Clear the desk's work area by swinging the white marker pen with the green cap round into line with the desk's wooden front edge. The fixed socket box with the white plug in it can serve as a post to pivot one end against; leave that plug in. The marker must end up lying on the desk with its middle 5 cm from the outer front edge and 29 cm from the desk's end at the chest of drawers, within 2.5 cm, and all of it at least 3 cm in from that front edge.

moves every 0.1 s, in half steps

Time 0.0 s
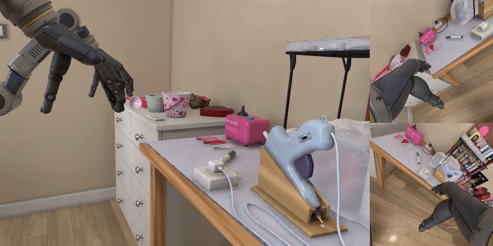C512 R456521375500600500590500543096t515488623i521606624m504606625r487607622l472604602e408519308 L444526469499600500410499457096t515512623i521394624m504394625r487393622l472396602e367530455

R497498500 L497498500
Rm500498500
Ri498500500m500481499r500489501l500498501
Ri496500500m500456485r500458494l502476507
Ri495500500m502445462r502437467l506446496
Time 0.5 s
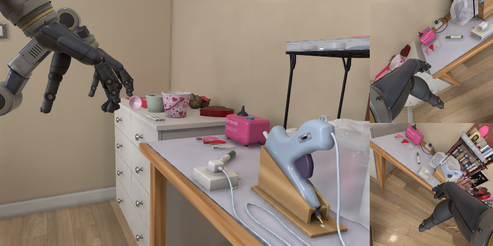C512 R456520375500600500590500543086t515488623i518605624m504572617r487577620l473589608e408519308 L444526469499600500410499457096t515512623i521394624m504394625r487393622l472396602e367530455

Rm502459456r503450448l507439468
Ri498500500m502483469r502477457l505462455
Rl501489465
Rm500499494l500500486
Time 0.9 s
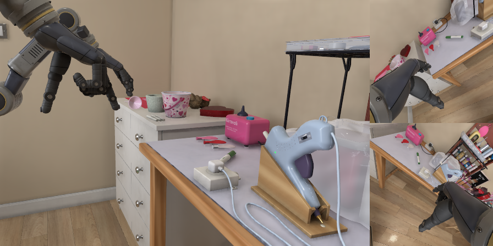C512 R456520375500600500590500543072t515488623i516605624m506544579r490539571l479538566e408519308 L444526469499600500410499457096t515512623i521394624m504394625r487393622l472396602e367530455

Rt500501500i500499500m500500496r500501495l500501494
R509498512503504500500t500509501i500491501m500500497
R525496527506510499500t500513501i500489501
R543496545508516499500t500515501i500485501
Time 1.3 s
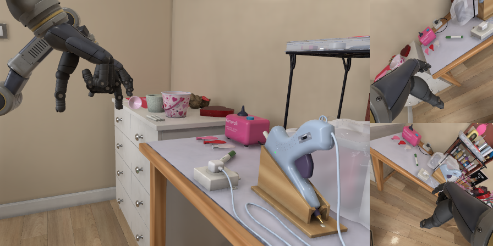C512 R460520379500600503592499538056t515498624i516595625m506544575r490540566l478539560e411518310 L444525469499600500410499457096t515512623i521394624m504394625r487393622l472396602e367530455

R558494562511522498500t500513500i500486500
R567492571511524498500t500513500i500487500e572478547
R568492572511524498500t500514500i500488500e568474549
R567492571514526498500t500507500i500495500m500500499l501500499e557478553
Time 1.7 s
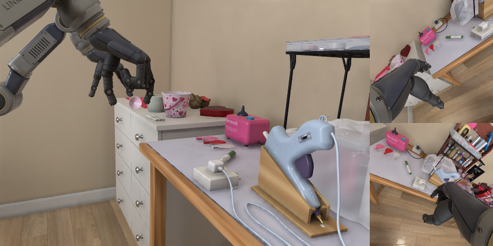C512 R476519395501599511598497521032t515515624i516578625m506544575r490540566l478539560e426514320 L444526470499600500410499457096t515512623i521394624m504394625r487393622l472396602e367530455

R567492571514526498500t501518498i501483498m500500497r500500497l501500498e551480559
R567490571514526498500t500502500i500497500m500499500r500500499l501500500e547478561
R567490571514526498500t499498500m500500501r500500501e543476563
R568492572512526497500t499495501i499505501l500500501e539474565
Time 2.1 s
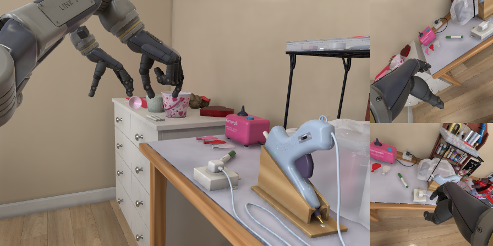C512 R491517411504598521600495501025t515519624i516574625m506543574r490540566l479539560e437508334 L444526469499600500410499457096t515512623i521394624m504394625r487393622l472396602e367530455

R568494572512526497500e535472567
R568492569515526496500e529470567
R568492569515526496500e524468571
R568492569514526498500e522462577
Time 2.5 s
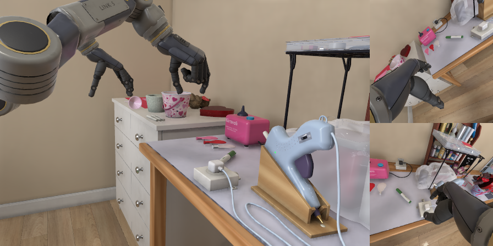C512 R507516428510595529598496481026t515519625i515575626m506544574r490540566l479539560e444501349 L444526469499600500410499457096t515512623i521394624m504394625r487393622l472396602e367530455

R568492569514526498500e518458582
R567494571512526497500e513452585
R570494570512526497500e506444592
R564494564512522497500e498440592
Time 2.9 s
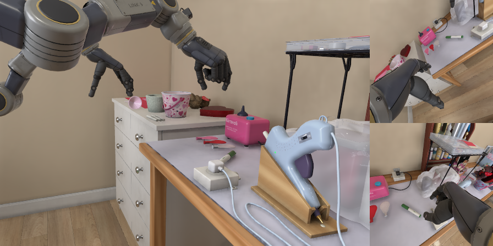C512 R521515442516592535593498464026t515519625i515575626m506544574r490540566l479539560e447490369 L444526470499600500410499457096t515512623i521394624m504394625r487393622l472396602e367530455

R553494553510516497500
R539494537505510496500
R523496523
R511496508
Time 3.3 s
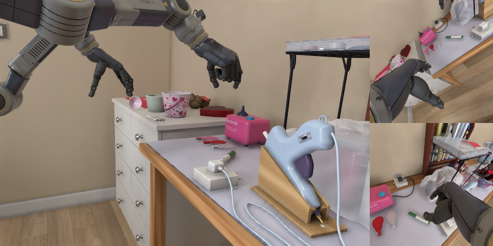C512 R530515452520591537590498457026t515519625i515575626m506544574r490540566l479539560e445479384 L444526470499600500410499457096t515512623i521394624m504394625r487393622l472396602e367530455

hold
R500498497
L498500499
R497498498500500500500
R497498498
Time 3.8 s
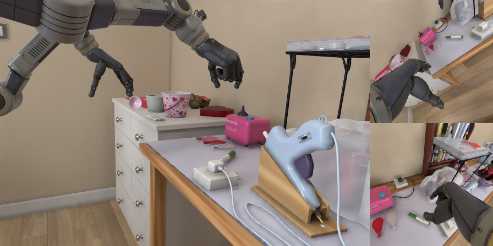C512 R531514452520591537590498457026t515519625i515575626m506544574r490540566l479539560e445479385 L444526470499600500410499457096t515512623i521394624m504394625r487393622l472396602e367530455

hold
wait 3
R495498496
R494498495
hold
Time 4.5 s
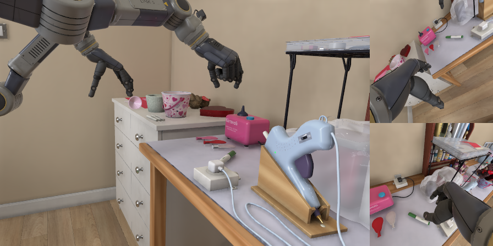C512 R531515452520591537590498457026t515519625i515575626m506544574r490540566l479539560e445479384 L444526470499600500410499457096t515512623i521394624m504394625r487393622l472396602e367530455

hold
hold
R497500498 L498502499
R497508498e499506504 L498510499e502510501
R497520498e499518504 L498520499e502522501
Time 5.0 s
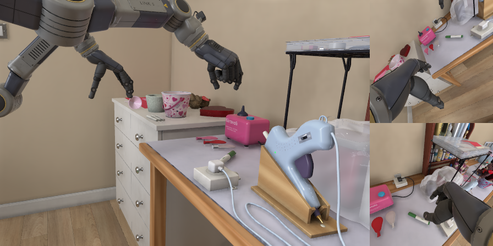C512 R530516452520591537590498457026t515519625i515575626m506544574r490540566l479539560e445480384 L444528470499600500410499457096t515512623i521394624m504394625r487393622l472396602e367531455

R498530499e499530504 L498530499e503532500
R498540499e499538504 L498540499e500540500
R497548498e498544503 L498550499e496544499
R497546498e498542503 L497548500e496542499
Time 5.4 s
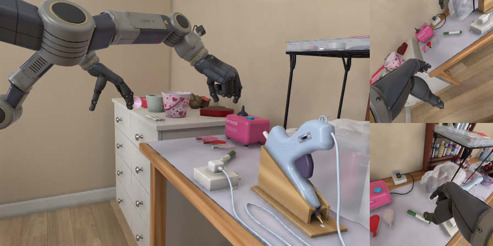C512 R531526452520591537590498457026t515519625i515575626m506544574r490540566l479539560e445489384 L444538470499600500410499457096t515512623i521394624m504394625r487393622l472396602e366540454

R497540498e499538504 L497540500e500540500
R497538498e499536504 L498536499e502538501
R497538498e498536506 L498538499e502538501
R497536498e498536506 L498536499e502538501
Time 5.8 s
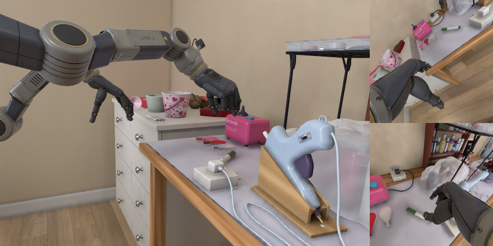C512 R531535452520591537590498456026t515519625i515575626m506544574r490540566l479539560e445498384 L444547470499600500410499457096t515512623i521394624m504394625r487393622l472396602e366549454

R496536499e499536504 L498538499e502538501
R497534500e499534504 L498536499e503538500
R498536499e499536504 L498536499e503538500
R497538498e499536504 L498536499e502538501
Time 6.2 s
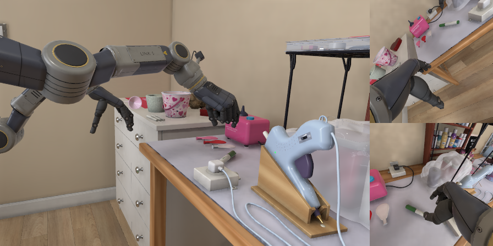C512 R531544452520591537590498457026t515519625i515575626m506544574r490540566l479539560e445506384 L444555470499600500410499457096t515512623i521394624m504394625r487393622l472396602e366557454

R497538498e499536504 L498538499e502538501
R497536498e499536504 L498538499e502540501
R497536498e499538504 L498538499e502540501
R498536499e499538504 L500538500e502538501
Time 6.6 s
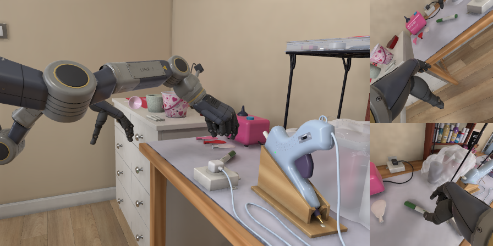C512 R531553452520591537590498457026t515519625i515575626m506544574r490540566l479539560e445515384 L444564469499600500410499457096t515512623i521394624m504394625r487393622l472396602e366566454

R498538499e499536504 L499538502e502538501
R496534499e499534504 L497534500e504538501
R497524498e500532503 L498524499e510534503
R497512498e499518504 L498512499e509520502
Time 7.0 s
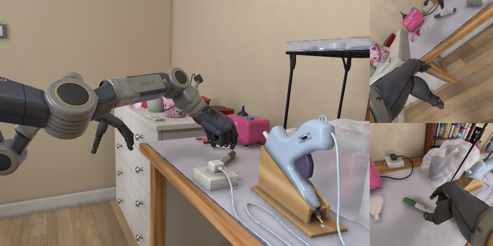C512 R531560452520591537590498457026t515519625i515575626m506544574r490540566l479539560e445524384 L444571470499600500410499457096t515512623i521394624m504394625r487393622l472396602e367575455

hold
hold
hold
R498500499
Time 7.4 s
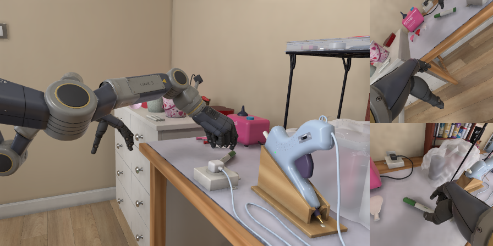C512 R530560452520591537590498457026t515519625i515575626m506544574r490540566l479539560e445524384 L444571470499600500410499457096t515512623i521394624m504394625r487393622l472396602e367575455

hold
R498504499t500507500i500495500
R500516500
R502524501t500507500i500495500
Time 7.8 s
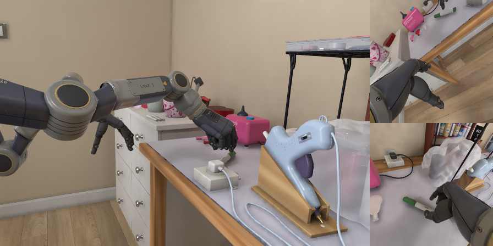C512 R531562452520591537590498457018t515524625i515571626m506544574r490540566l479539560e444525385 L444571470499600500410499457096t515512623i521394624m504394625r487393622l472396602e367575455

R502528501t500505500i499495500
R500530500t500505500i500495500
R498530499t500505500i500494500
R498526499500498500500t500505500i500494500
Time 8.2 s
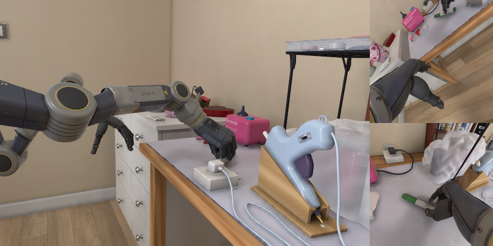C512 R532568452520591537590498457010t515530625i515566626m506544574r490540566l479539560e443526386 L444571470499600500410499457096t515512623i521394624m504394625r487393622l472396602e367575455

R497518500t500505500i500494500
R497508498t500505500i501494500
R497502498t500501500i500498500
Rt500505498i501493498m500500499r500500499l500500499
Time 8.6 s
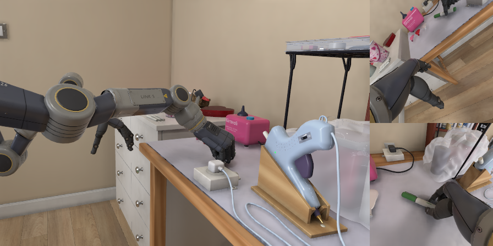C512 R532571453519591537590498457005t515533625i515561626m506544574r490540566l479539560e443527387 L444571470499600500410499457096t515512623i521394624m504394625r487393622l472396602e367575455

Rt500510496i501489496m500500497r500500497l500500497
R497500498t501514495i502486495l501500497
Ri502488496m500500497r500500497
Rm500500497r500500497l501501497
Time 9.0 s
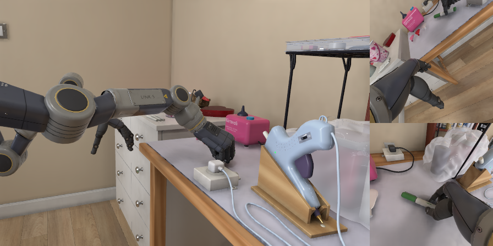C512 R532571453519591537590498457004t515533624i516560625m506544571r490540563l479539557e443527387 L444571470499600500410499457096t515512623i521394624m504394625r487393622l472396602e367575455

Rm500500497
Rm500500497r500500497l500500498
R494498498500496500500m500500497r500500497l500500498
R485498496499490502500
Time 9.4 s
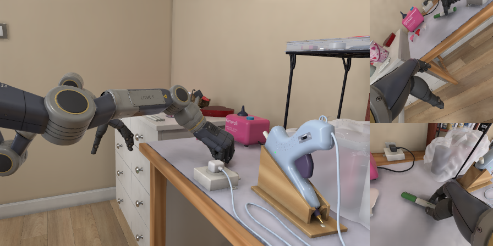C512 R531571453519591537591498458004t515533624i516560626m506544568r490540560l479540554e443527386 L444571470499600500410499457096t515512623i521394624m504394625r487393622l472396602e367575455

R475498493496482502500m500500497r500501497l500501498
R465496493493470502500
R460496490490464503500m500500497l500501498
R458496486490464503500
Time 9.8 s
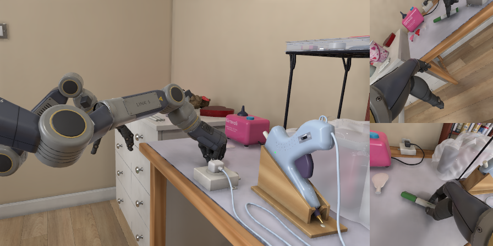C512 R523571451509593535598498481004t515533624i516560626m506544564r490541557l478541551e445535376 L444571470499600500410499457096t515512623i521394624m504394625r487393622l472396602e367575455

R459496484490464503500m500501498r500501499l500501499
R460498483490464500500e505520456
R462498481490464500500
R464500478490464500500r499502499
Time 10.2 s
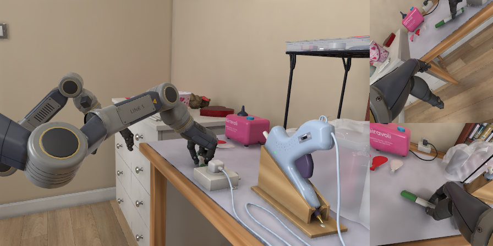C512 R514570446499596529600498509004t515533624i516560626m506545563r490542556l478542551e446541366 L444571470499600500410499457096t515512623i521394624m504394625r487393622l472396602e367575455

R467498475490464500500
R467500470490464500500
R470498470491464498500
R475498473492468497500
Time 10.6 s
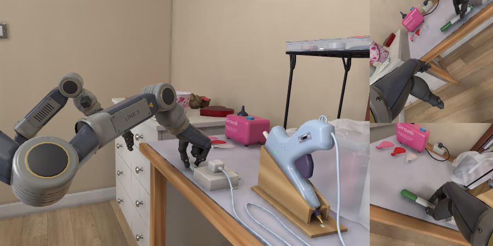C512 R507570440494598521593498536004t515533624i516560626m506545563r490543556l478542551e445545357 L444571470499600500410499457096t515512623i521394624m504394625r487393622l472396602e367575455

R480498477492476497500
R486500482494482498500
R491500488498488499500
R496498495498494499500
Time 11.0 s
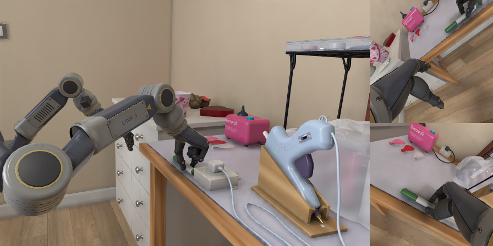C512 R505571436494598517588498547004t515534624i516560626m506545563r490543556l478542551e445546353 L444571470499600500410499457096t515512623i521394624m504394625r487393622l472396602e367575455

hold
R497498500
hold
Rt500507498i501493498
Rt500501500i500499500
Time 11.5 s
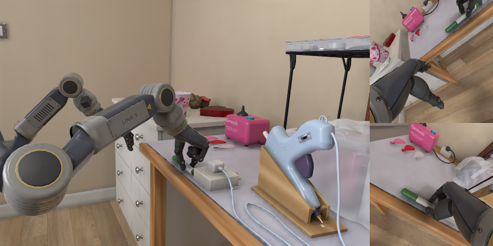C512 R505570436493598517588498547005t515533624i516560626m506545563r490543556l478542551e445546353 L444571470499600500410499457096t515512623i521394624m504394625r487393622l472396602e367575455

R497494500t500499500i500501500
R497490500t500497500i500502500
R497478500t500496500i500503500e508486499
R496462499t500493500i499508500m500500502r500499502l500499501e513478500
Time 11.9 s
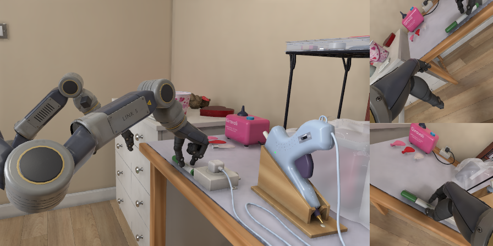C512 R505567436494598516588498547010t515529624i516563626m506545563r490543556l478542551e445545352 L444571470499600500410499457096t515512623i521394624m504394625r487393622l472396602e367576455

R486440492t500486500i499515500m500498504r500498504l500498504e512476497
R469418484t500481500i500520500m500498508r501497505l501497504e513474492
R456414479m500499504r500499506l501499505e511476488
R447426475m500500506e508482486
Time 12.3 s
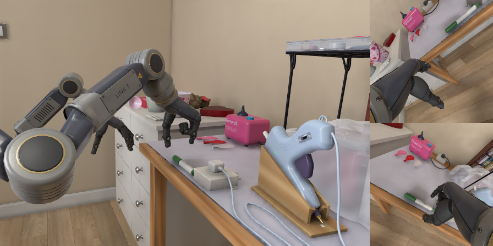C512 R498550433494598517588497547038t515511625i515583626m506543570r490541562l478539556e448540350 L444571470499600500410499457096t515512623i521394624m504394625r487393622l472396602e367575455

R447442475m500500504r500501503l501500503e505488484
R454462478m500500504r500500502l500500502
R468478486r500500502l500500502
R485490494
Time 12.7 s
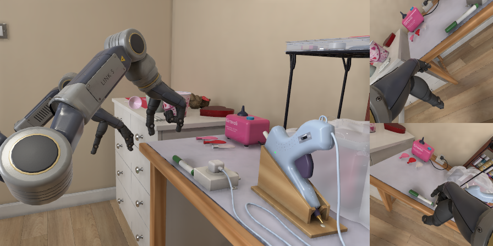C512 R489543429494598517588497547040t515509624i515584626m506543574r490541565l478539559e448539347 L444571470499600500410499457096t515512623i521394624m504394625r487393622l472396602e367575455

Rr500499501
Rr500499501
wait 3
R499498502
hold
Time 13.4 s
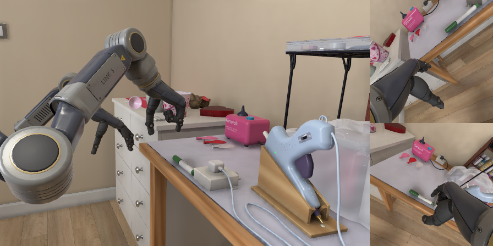C512 R489543429493598516588498547040t515509624i515584626m506543574r490540566l478539559e449538347 L444571470499600500410499457096t515512623i521394624m504394625r487393622l472396602e367575455

R499500502
hold
hold
hold
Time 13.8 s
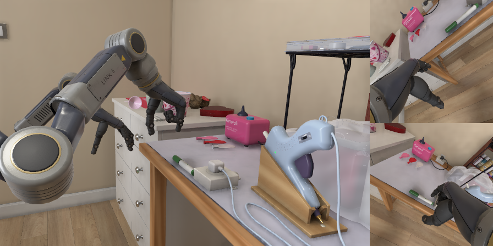C512 R489543429493598517588498547040t515509624i515584626m506543574r490540566l478539559e449538347 L444571470499600500410499457096t515512623i521394624m504394625r487393622l472396602e367575455

hold
hold
hold
hold
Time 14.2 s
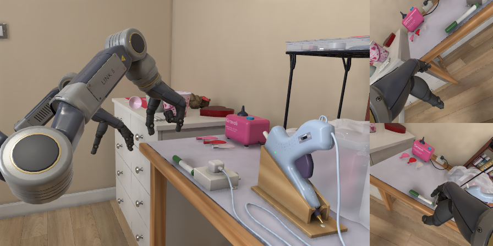C512 R489543429493598517588498547040t515509624i515584626m506543574r490540566l478539559e449538347 L444571470499600500410499457096t515512623i521394624m504394625r487393622l472396602e367575455

done
